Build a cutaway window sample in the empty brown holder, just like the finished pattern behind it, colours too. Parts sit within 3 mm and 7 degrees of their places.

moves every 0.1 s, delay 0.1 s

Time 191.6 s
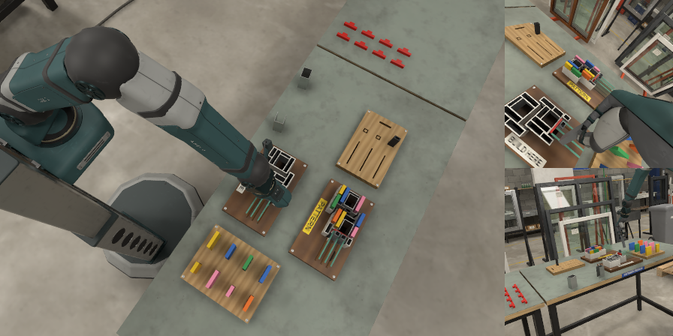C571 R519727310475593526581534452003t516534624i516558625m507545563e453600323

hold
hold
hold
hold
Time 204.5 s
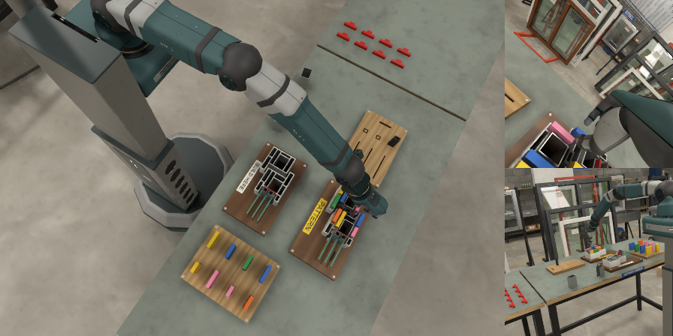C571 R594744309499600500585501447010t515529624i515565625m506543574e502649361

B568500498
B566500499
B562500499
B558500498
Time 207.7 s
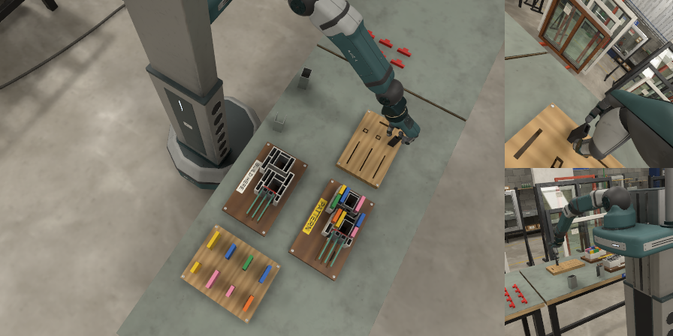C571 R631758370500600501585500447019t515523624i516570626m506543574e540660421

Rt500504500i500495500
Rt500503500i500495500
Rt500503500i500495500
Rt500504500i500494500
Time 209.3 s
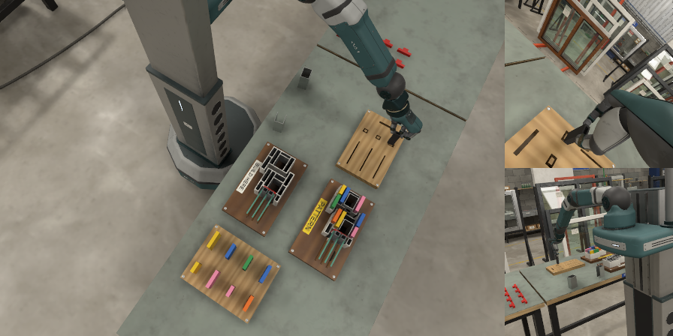C571 R628749370501600499585499448008t515529624i516561625m507544567e539649420

R452493505497499501500m500500497
R450494505497499502500
R449494505497499502500
R448494504496499502500m500501498
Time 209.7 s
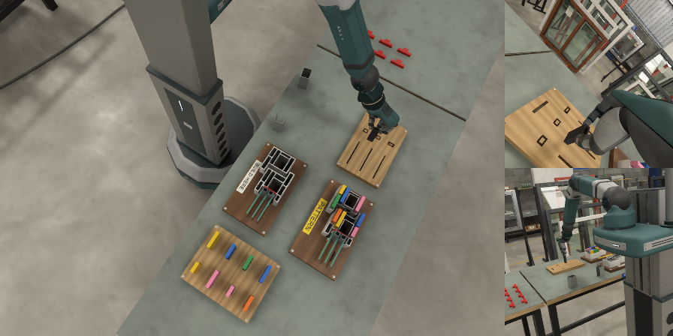C571 R607746372499600494586498449008t515529624i516561625m507544564e535629419

R448494504496500502500
R449495504497500502500
R449495504497500502500
R449494504496501502500
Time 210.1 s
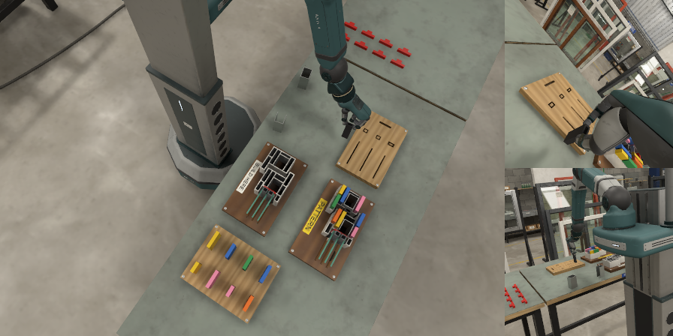C571 R585744375498599488586496450009t515529624i516561625m507545563e527616418

R449494504496501502500
R448495503497502502500
R448495503497502502500
R452495503497502502500
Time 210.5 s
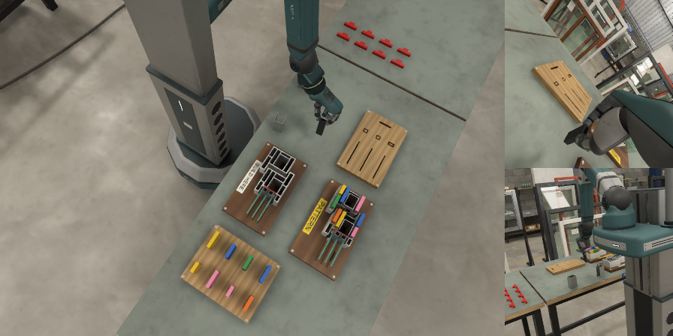C571 R562741377495598483585495448009t515529624i516561625m507545563e520607416

R470497501498501502500
R489499499
hold
hold
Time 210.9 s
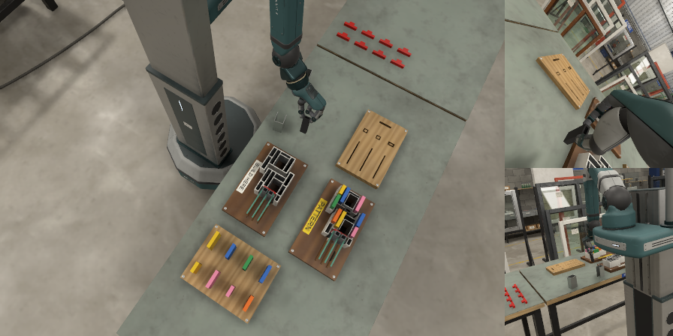C571 R552740378493598480585495447009t515529624i516561625m507545563e515603415

hold
hold
hold
hold
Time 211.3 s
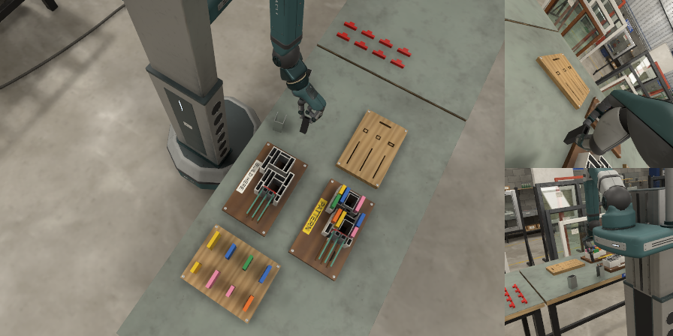C571 R552740377493598480585495447009t515529624i516561625m507545563e515603415

B496500500
R499500500 B485500500
B470500501
B456500503
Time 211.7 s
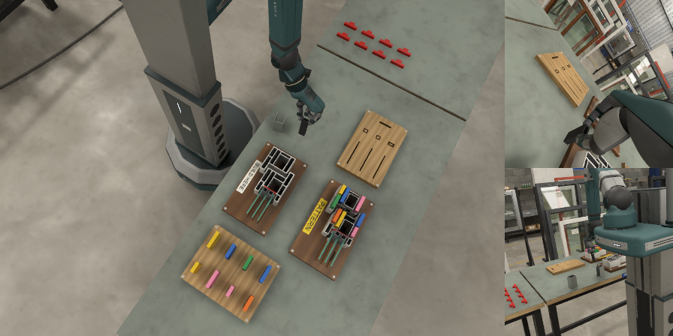C571 R550740374493598480585495447009t515529624i516561625m507545563e513603413

B448500503
B447500503
B452500503
B462500502
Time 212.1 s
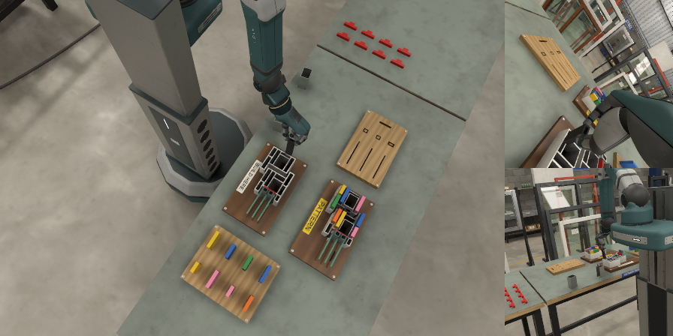C571 R537740354493598480585495448009t515529624i516561625m507545563e499603391

B476500501
hold
hold
hold
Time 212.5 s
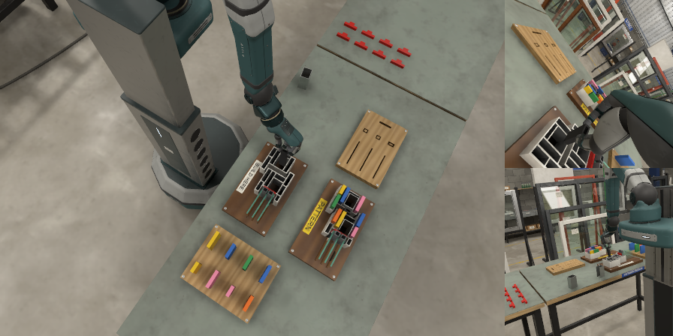C571 R534740349493598480585495448009t515529624i516561625m507545563e496603386

hold
Rt502513496
hold
hold
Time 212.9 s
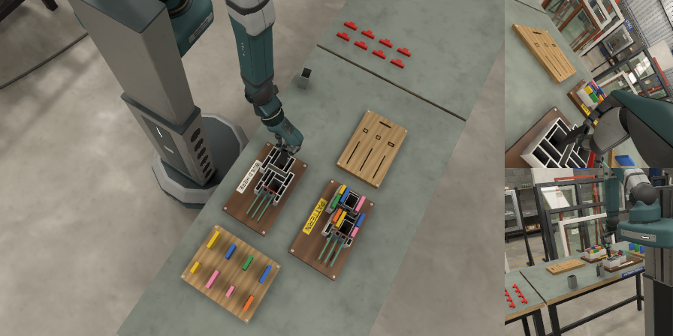C571 R534740349493598480585495448009t516529624i516561625m507545563e496603386

R496502491500501502500
R492505481501502503500
R493507483501502503500
R496507491
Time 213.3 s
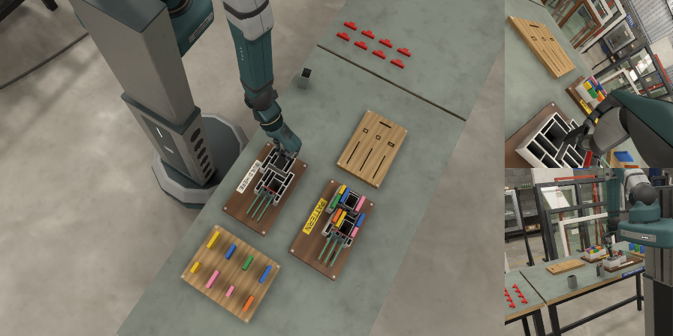C571 R532741344490598481584498446009t516529624i516561625m507545563e495604384

R498505496
R499503499
hold
R501500500
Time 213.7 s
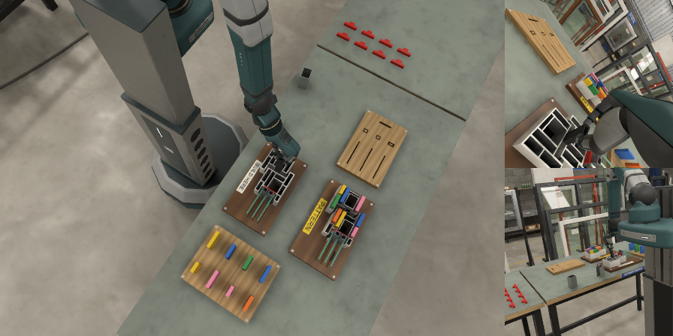C571 R531743343489598481584499446009t516529624i516561625m507545563e495606382

R501500501
hold
R501501501
R501501502
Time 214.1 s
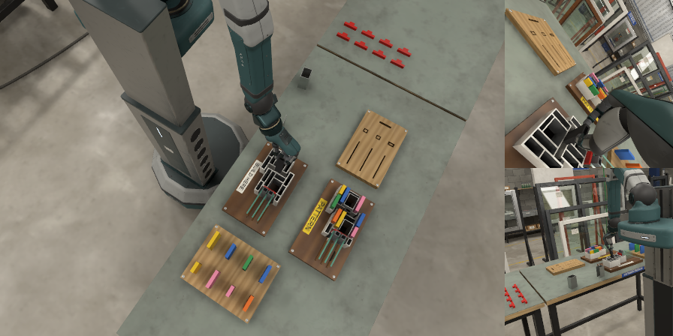C571 R531744343489598481584499446009t516529624i516561625m507545563e495607382

R500503501
R500504500
R500503500501501500500
hold
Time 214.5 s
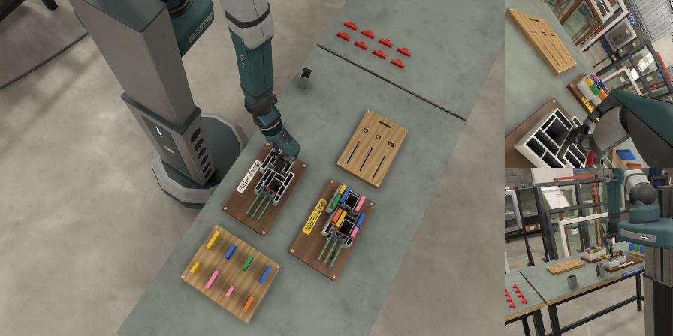C571 R531745343489598482584499446009t516529624i516561625m507545563e496608382

R500500500500500500500
hold
R499500500499500500500
R495502497495499498500
R490505495491498497500
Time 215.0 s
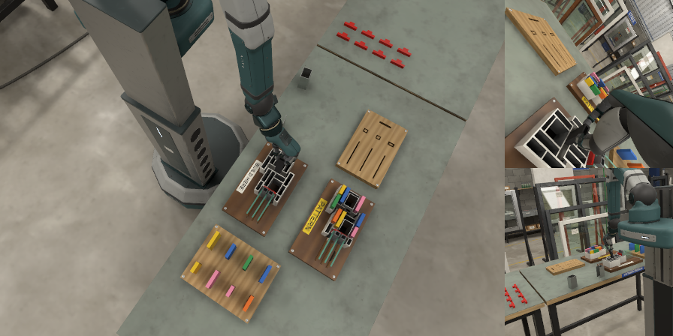C571 R531745343489598482584499446009t516529624i516561625m507545563e496608382

R490508496491498497500
R493510497492498497500
R496511499495499498500
R497511501497499499500
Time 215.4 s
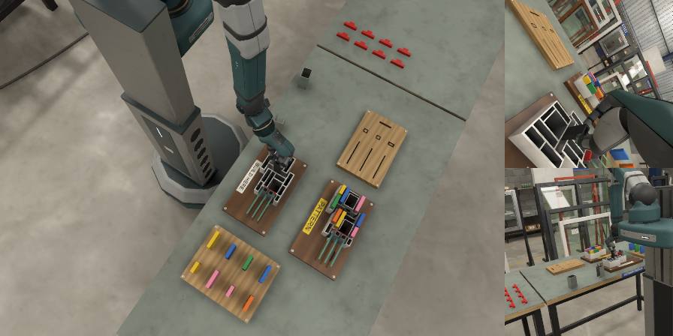C571 R528748341494595469585489449009t516529624i516561625m507545563e496613378

R497511501497499499500
R497511501497499499500
R499508500
R500504500
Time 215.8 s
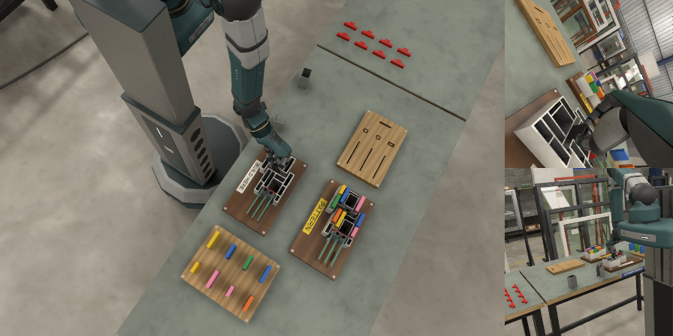C571 R527753342496594465586485451008t516529624i516561625m507545563e498619376

R498502501
R497501501
R497501501
R498501501
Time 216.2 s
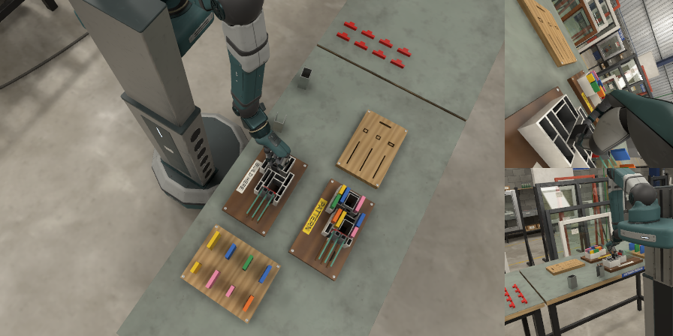C571 R527754342496593465586485451008t516529624i516561625m507545563e498620376

R502502497506502503500
R506502494513504506500
R508503493514504508500
R508503494512503507500
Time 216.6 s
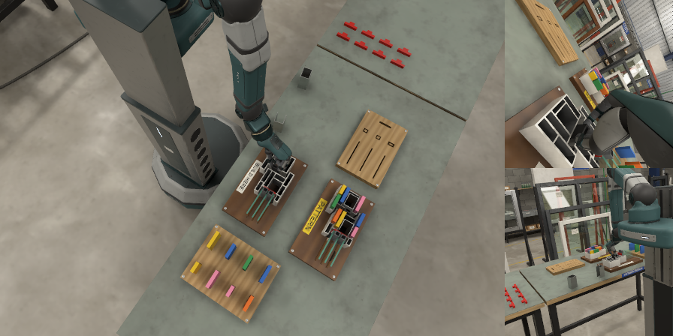C571 R527755341492596474585493447009t517529624i516561625m507545563e498618376

R504502497507502504500
R501500499
Rt499513497
hold
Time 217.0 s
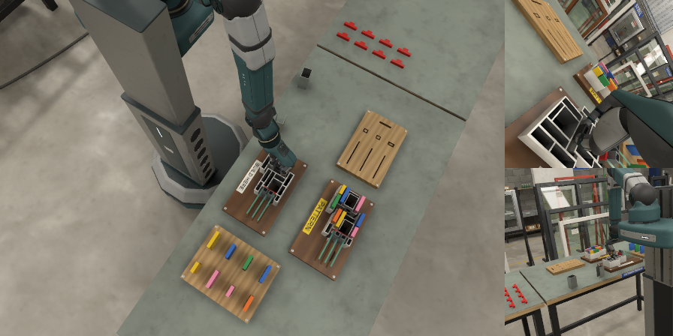C571 R529756340485598485583505445009t517529624i516561625m507545563e498617377

hold
R500502500
R500504500
hold
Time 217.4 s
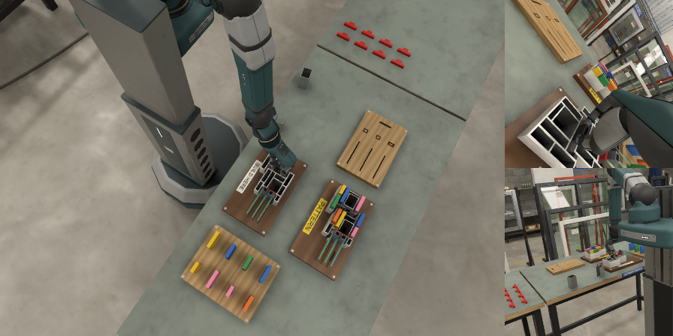C571 R529756340485598485583504445009t515529624i516561625m507545563e498617377

R500501500
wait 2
Rt501507498i501494498
Rt501500500i500499500
Rt500498500i500502500
Rt500496500i500504500
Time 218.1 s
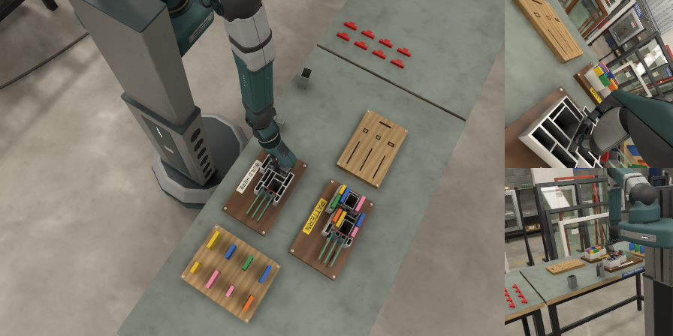C571 R530757340485598485583504445010t515528624i516562625m507545563e498618376

Rt500496500i500504500
hold
Rt500499500i500503500m500499505
Rm500499506
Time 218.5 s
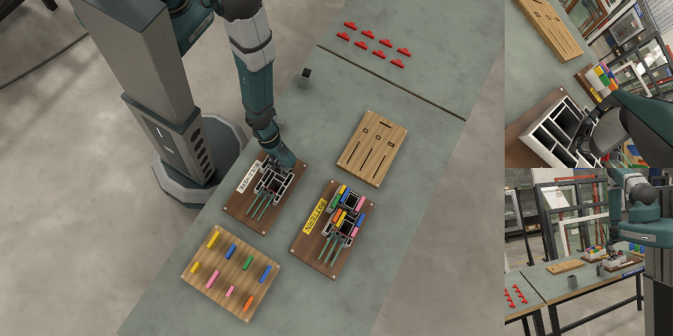C571 R529757340485598485583504445016t515525624i516566625m507545563e498618376

R500497500i499502500m500500506
R500492500m500500506
R500486500m500500505
R500482500m500499504
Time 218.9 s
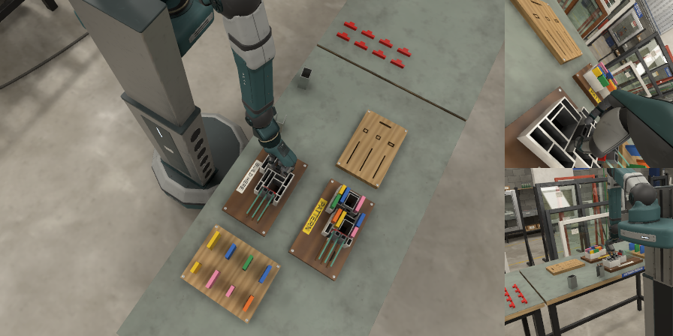C571 R529755340485598485583504445017t515524624i515569625m507544571e498617377

R500485500m500500502
R500493500500500500500
hold
hold
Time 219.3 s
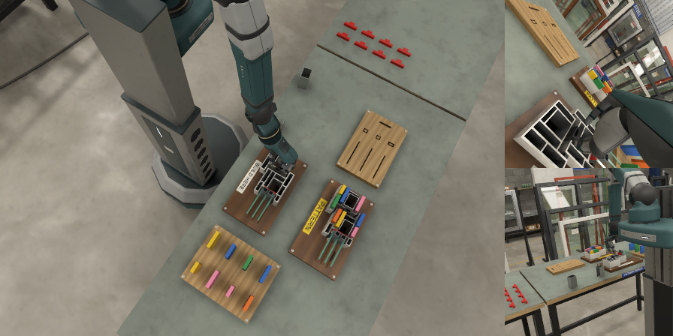C571 R530750340485598485583504445017t515524624i515569625m507543574e496612379

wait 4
Rt500499500i500502500m499500501
R500499501t500492502i500511502m499499510
Rt500479502i500523502m498513534
R501500500t500469500i503527500m498542548
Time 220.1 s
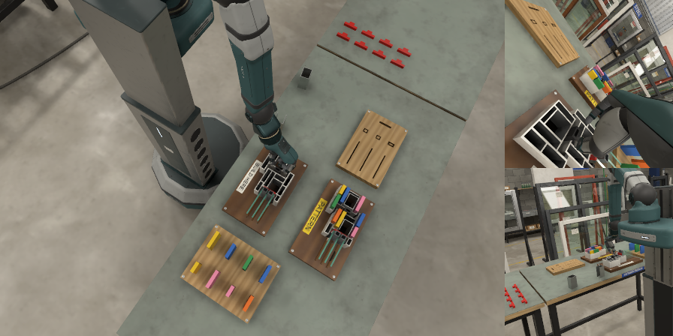C571 R530750340485598485583504445020t515523625i515572626m506543576e496612379

Rt501472497i503522497m498555539
R500500500i506515497m500544517
Ri503508498
Rt500497499i503504499m500513499
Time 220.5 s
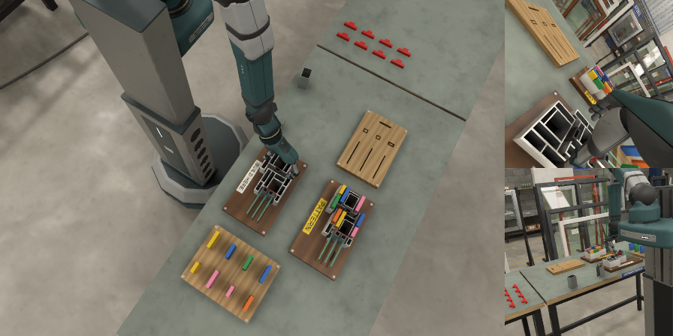C571 R530750340485598485584504445092t515491624i518602625m504593626e496612379

hold
R501496502t500508501i501488501m500491499
R502483509500500499500t500516501i500488501m500489499
R505475520501499498500t500515501i500487500m500489500
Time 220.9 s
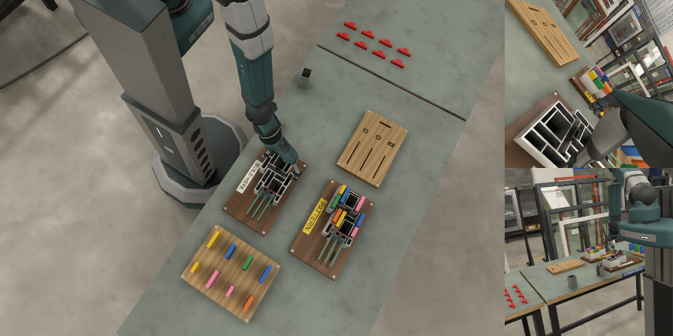C571 R530749340485598485584504445096t515490623i521602625m504602625e496611379

R508483533503499497500t500512500i500489500m500488500
R511495542504498497500t500512500i500488500m500488500
R513501545504497496500t500506500i500495500m500490500
R514501546504497496500t500505500i500495500
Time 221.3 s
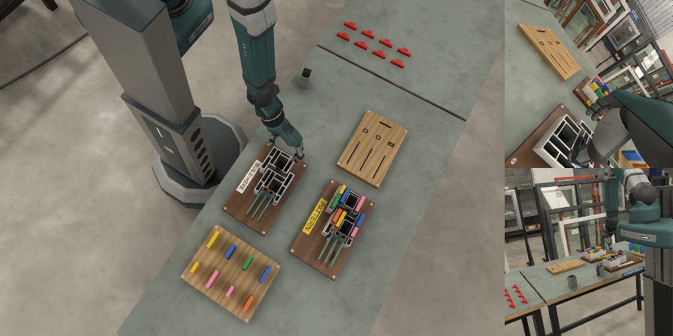C571 R534742356490599488585502447059t515510624i521583625m504583625e499603389

R513501547504497496500t499500500i500499500m500500501
R513501547504497496500t500508500i500494500m500499500
R513501547505496497500t500499500i500499500
R513501547505496497500t501508499i500494499m500496499
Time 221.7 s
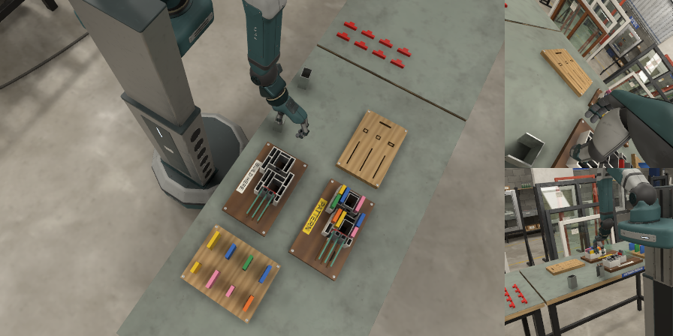C571 R539743373496600493587500451054t515512624i521581625m504581626e504603395

R514501547505496497500t500499500i500501500m500499500
R513501548505495497500i500501500
R514500548505495497500
R513501548505495498500m500501500
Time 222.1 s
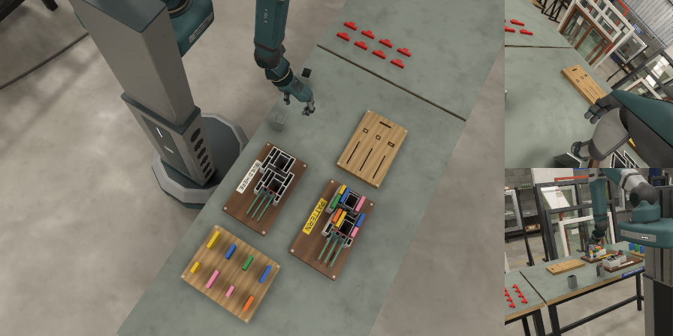C571 R545743393501600500590499457049t515515624i521579625m504579625e510603406

R513501547506495498500
R513500547506495498500
R513500548505494498500
R513501548505494498500
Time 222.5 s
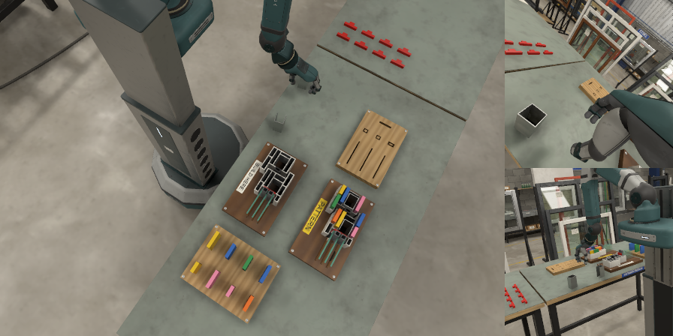C571 R551743413503600508593500464051t515514625i521579625m504580625e515603418

R513501547506495499500
R512501542506496499500
R507500525
hold
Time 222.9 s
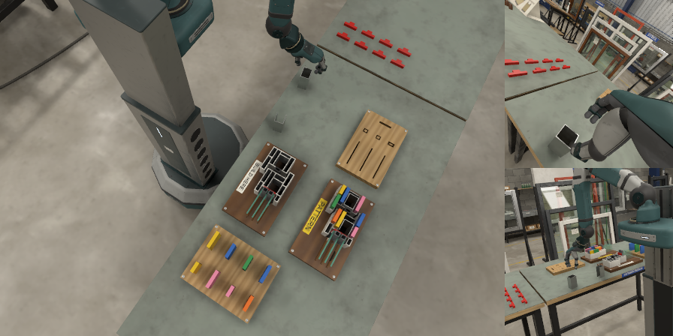C571 R556744432504599515596500471051t515514625i521579625m504580625e517605430

hold
hold
hold
R499515499501502500500
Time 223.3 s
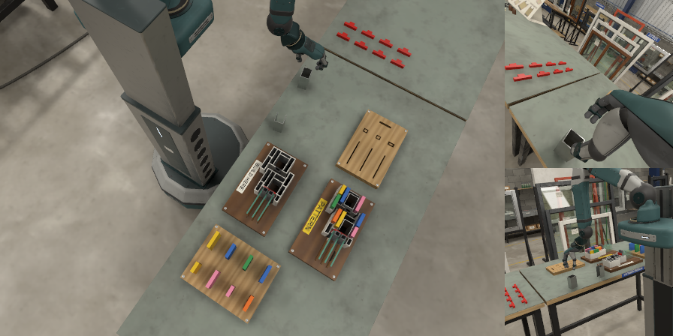C571 R557744434505598517596500471051t515514625i521579625m504580625e518605431

R498530496503505499500
R499531497503505499500
R500524499502503499500
R500518501
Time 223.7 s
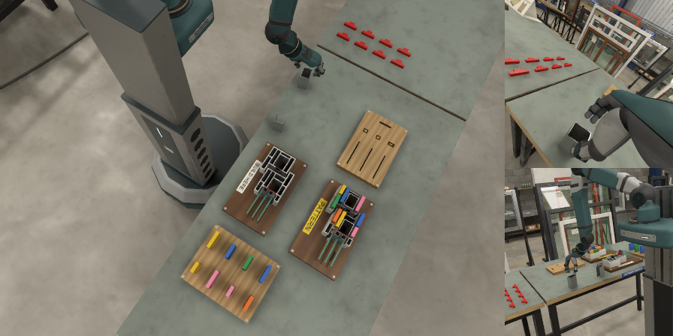C571 R556753434506598519594501467051t515514625i521579625m504580625e523614430

R500513501
R501507501500500500500
R500503500
hold
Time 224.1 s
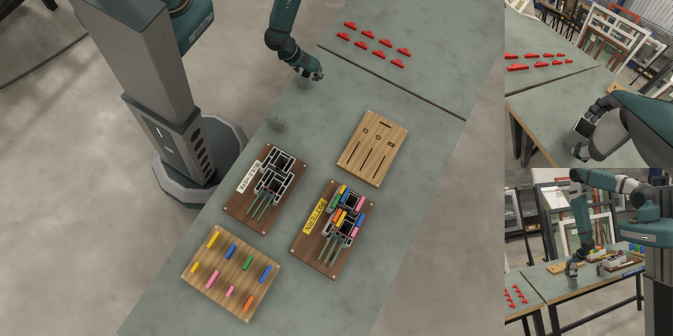C571 R557759434507598520594500466051t515514625i521579625m504580625e526621430

hold
Rt500505500i500495500m500495500
hold
Rt500505500i500495500m500495500
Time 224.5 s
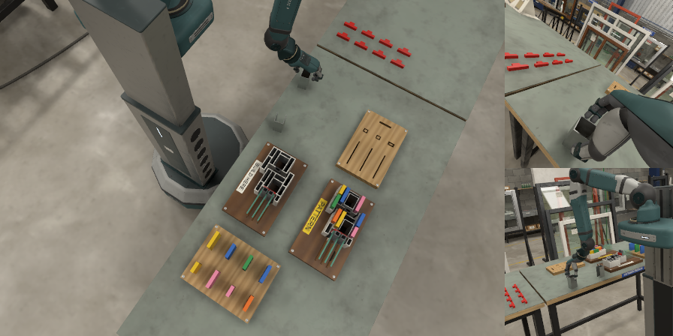C571 R557759434507598520594500466049t515515625i521579625m504579625e526621430

Rt500504500i500495500m500495500
Rt500504500i500495500m500495500
Rt500504500i500495500m500495500
Rt500505500i500495500m500495500
